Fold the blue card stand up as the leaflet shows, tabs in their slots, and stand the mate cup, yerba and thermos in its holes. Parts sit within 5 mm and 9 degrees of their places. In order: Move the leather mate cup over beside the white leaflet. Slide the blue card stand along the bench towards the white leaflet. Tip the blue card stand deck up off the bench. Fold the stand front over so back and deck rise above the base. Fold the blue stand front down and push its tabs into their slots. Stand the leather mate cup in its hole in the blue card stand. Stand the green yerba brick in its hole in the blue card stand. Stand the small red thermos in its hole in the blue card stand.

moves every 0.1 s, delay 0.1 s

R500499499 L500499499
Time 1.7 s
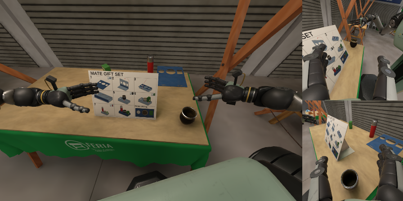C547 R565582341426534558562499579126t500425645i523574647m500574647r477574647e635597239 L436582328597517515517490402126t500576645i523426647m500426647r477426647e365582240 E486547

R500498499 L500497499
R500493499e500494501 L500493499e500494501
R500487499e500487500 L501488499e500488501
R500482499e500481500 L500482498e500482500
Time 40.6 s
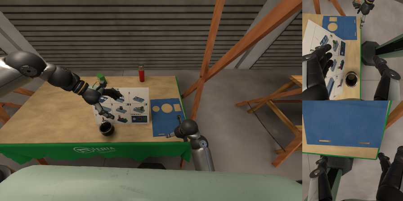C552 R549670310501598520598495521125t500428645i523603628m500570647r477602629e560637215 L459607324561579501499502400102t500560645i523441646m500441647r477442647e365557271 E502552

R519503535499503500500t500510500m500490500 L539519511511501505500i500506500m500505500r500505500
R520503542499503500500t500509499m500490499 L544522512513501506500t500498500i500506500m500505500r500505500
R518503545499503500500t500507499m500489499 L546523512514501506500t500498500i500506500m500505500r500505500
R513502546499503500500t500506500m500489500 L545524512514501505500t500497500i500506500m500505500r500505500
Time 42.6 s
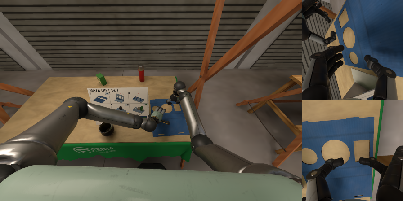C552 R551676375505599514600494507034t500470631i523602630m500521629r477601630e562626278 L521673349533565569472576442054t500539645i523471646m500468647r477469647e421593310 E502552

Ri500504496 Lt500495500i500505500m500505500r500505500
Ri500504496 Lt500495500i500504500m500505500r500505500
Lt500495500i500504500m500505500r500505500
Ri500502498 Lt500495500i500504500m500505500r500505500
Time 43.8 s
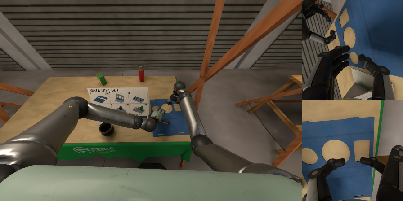C552 R551676375505599514600494507033t500474629i523598633m500524630r477602629e563626279 L521673349533564569472577442022t500524645i523485646m500485647r477486647e422593310 E502552

Ri500503497 L500499499t500495500i500505500m500505500r500505500
Lt500495500i500505500m500505500r500505500
Lt500495500i500505500m500505500r500505500
Lt500495500i500505500m500506500r500505500
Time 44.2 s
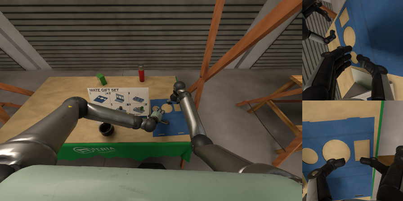C552 R551676375505599514600494507033t500474629i523602630m500524630r477602629e563626279 L520672349533564569472577442011t500518645i523490646m500490647r477491647e421593310 E502552

Lt500495500i500504500
R500500498 Lt500495500
R500505498 Lt500495500
R500512499 Lt500495500
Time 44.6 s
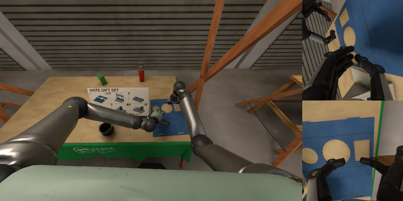C552 R551676375505599514600494507033t500474629i523602629m500524630r477602629e563626278 L520673349533564569472577442000t500513645i523495647m500496647r477496647e422593310 E502552

R501519499 Lt500495500
R502524499 Lt500497500
R501523499 Lt500496498i500502499m500503498r500502499
R500519499 Lm500503498
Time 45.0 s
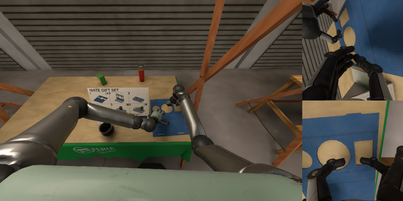C552 R551684375505599514600494507033t500474629i523602629m500524630r477602629e564626278 L520673349533564569472577442000t500510646i523496646m500494647r477496647e422593310 E502552

R500515499
R501512499 Li500501500
R501506499
hold
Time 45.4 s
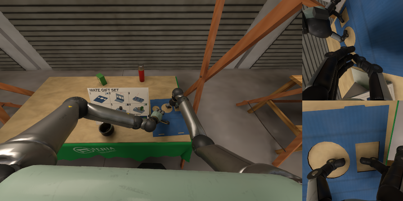C552 R551691375505599514600494507032t500474628i523602629m500524630r477602629e564626278 L520673349533564569472577442000t500509645i523497646m500494647r477498646e422593310 E502552

R501503499t500502501m500497500
Rt500504501m500495500
hold
Rm500495500
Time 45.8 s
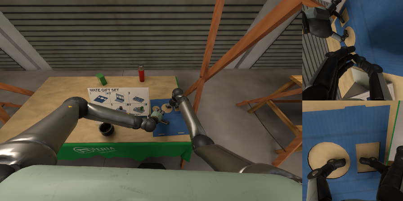C552 R551692376504599515600495507029t500476627i523602629m500522630r477602629e564626279 L521673349533564569472577442000t500509645i523498646m500494647r477498646e422593311 E502552

Rm500495500
Rt500502501
Rt500503501m500495500
Rm500495500
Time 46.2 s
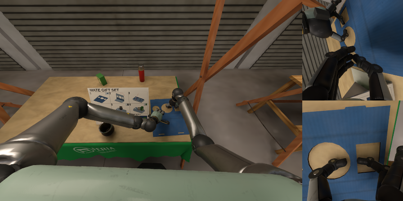C552 R551692376504599515600495507021t500478628i523602629m500517630r477602629e564626279 L521673349533564569472577442000t500509645i523498646m500494647r477498646e422593310 E502552

Rt500503501
Rt500503501m500501500
Rt500504501
Rt500504501
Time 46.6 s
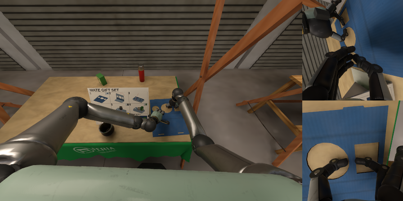C552 R551692376504599515600495507014t500481628i523602629m500513630r477602629e564626279 L521673349533564569472577442000t500509645i523498646m500494647r477498646e422593310 E502552

Rt500504501
Rt500504501
hold
Rt500503501
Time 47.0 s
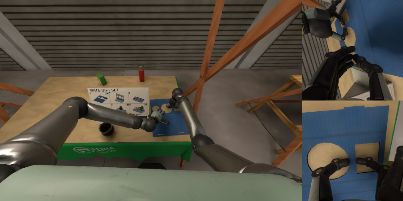C552 R551692376504599515600495507012t500485628i523602629m500515630r477602629e564626279 L521673349533564569472577442000t500509645i523498646m500494647r477498646e422593310 E502552

Rt500498501m500499500
Rt500499500i500497502m500495498r500497503
Rt500500499i500494505m500494498r500494505
Rt500501500i500494505
